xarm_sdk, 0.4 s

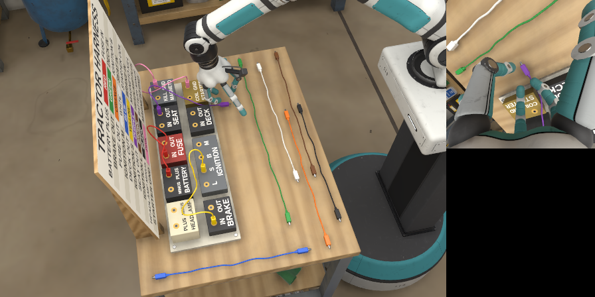R 612 -179 65, -24 -2 -97, 97 7 -24, 40, tips 0 -28 147, 112 -36 129, 16 22 147, -17 22 147, -111 -36 131. Base. Camera 732 747 1171, -6 -55 -84, -98 18 -5
arm.set_servo_cartesian([612.0, -179.3, 65.1, -166.1, 0.0, 94.2])
arm.set_gripper_position(213)
arm.move_thumb(0.0, -28.0, 146.6)
arm.move_index(112.4, -36.3, 129.1)
arm.move_middle(15.9, 22.4, 146.8)
arm.move_ring(-16.7, 22.4, 146.8)
arm.move_little(-110.9, -35.8, 131.1)
base.move(0.0, 0.0, 0.0)

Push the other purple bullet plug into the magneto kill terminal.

arm.set_servo_cartesian([609.8, -178.6, 59.9, -165.4, -0.2, 94.7])
arm.set_gripper_position(216)
arm.move_thumb(0.0, -28.2, 146.7)
arm.move_index(112.6, -36.2, 128.9)
arm.move_middle(16.1, 22.2, 146.3)
arm.move_ring(-16.5, 21.8, 146.7)
arm.move_little(-113.0, -36.6, 128.8)
